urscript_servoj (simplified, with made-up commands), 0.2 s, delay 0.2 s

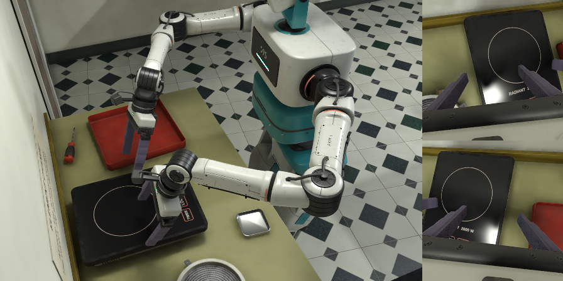R joints 88 9 -91 77 -105 68 66, 574 66 139, 33 25 -91, 13 -97 -22, 122. L joints 85 61 -87 96 -94 63 37, 566 286 131, 36 -23 -90, -2 -97 24, 121. Torso joints 364. Base. Camera 594 985 1035, -21 -71 -68, -96 28 0
right: servoj([1.5446, 0.1584, -1.5801, 1.3520, -1.8298, 1.1877, 1.1455])
right: rq_move(12)
left: servoj([1.4794, 1.0650, -1.5241, 1.6826, -1.6391, 1.1027, 0.6440])
left: rq_move(14)
set_torso([0.364])
set_base([0.000, 0.000, 0.0000])

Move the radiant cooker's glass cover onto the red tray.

right: servoj([1.4514, 0.0843, -1.5951, 1.2093, -1.8435, 1.0830, 1.0568])
left: servoj([1.4009, 1.0293, -1.5382, 1.6321, -1.6522, 1.0187, 0.6269])
set_base([0.000, 0.000, 0.0001])
